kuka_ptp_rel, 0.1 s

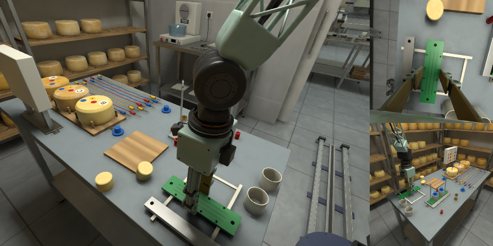R joints -34 46 106 0 28 34, 655 427 41, 0 0 -100, 0 -100 0, 57. Torso joints 164. Base. Camera 529 717 496, 45 -70 -56, -82 -57 6

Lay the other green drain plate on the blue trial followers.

PTP_REL {A1 0.01, A2 -0.25, A3 0.02, A4 0.01, A5 0.22, A6 -0.01}
GRIP(49.9)
